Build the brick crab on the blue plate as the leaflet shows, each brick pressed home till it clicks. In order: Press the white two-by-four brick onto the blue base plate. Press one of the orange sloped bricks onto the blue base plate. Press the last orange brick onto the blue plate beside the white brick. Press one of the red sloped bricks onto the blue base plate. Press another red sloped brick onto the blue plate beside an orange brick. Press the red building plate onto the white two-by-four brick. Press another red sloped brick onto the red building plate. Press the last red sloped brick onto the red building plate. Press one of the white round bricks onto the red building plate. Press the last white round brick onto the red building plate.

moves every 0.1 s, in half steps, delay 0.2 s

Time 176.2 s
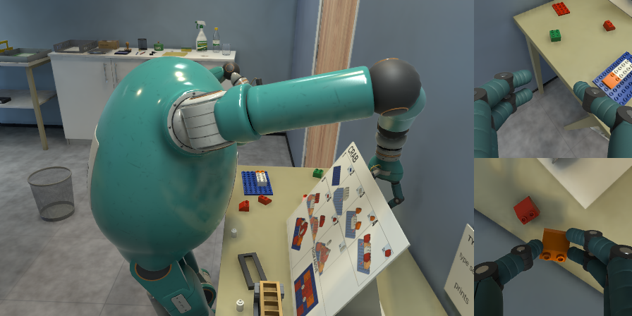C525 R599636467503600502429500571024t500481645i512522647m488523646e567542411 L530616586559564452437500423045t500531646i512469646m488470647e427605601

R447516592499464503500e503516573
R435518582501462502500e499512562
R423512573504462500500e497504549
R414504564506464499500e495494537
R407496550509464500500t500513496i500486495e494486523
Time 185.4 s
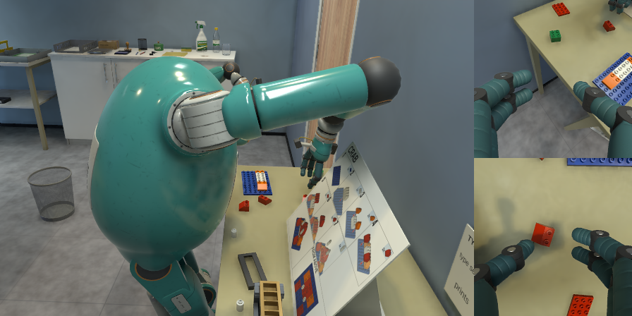C525 R564637499482597517503483599041t500470645i512528647m488529647e568544423 L530616586559564452437500423045t500531646i512469646m488470647e427605601

R564494463497538506500e499504469
R556498465497538506500e499504473
R545502469497538506500e499502478
R537502471498538505500e498500479
R528500476498536505500e496494480
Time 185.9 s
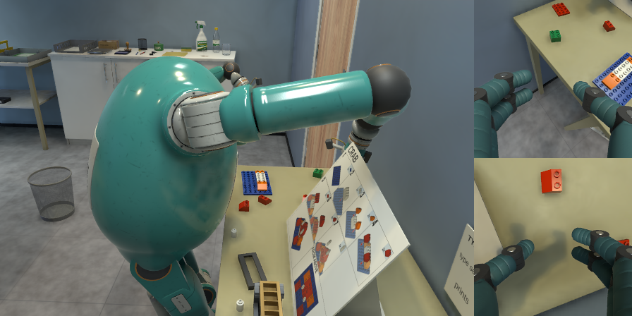C525 R582636489482596521538487592041t500470645i512528647m488529647e568546414 L529616586559564452437500423045t500531646i512469646m488470647e427605601

R520500478498536505500
R509504479498538505500
R508500480499538503500
R503502480499538503500
R500504479499538503500
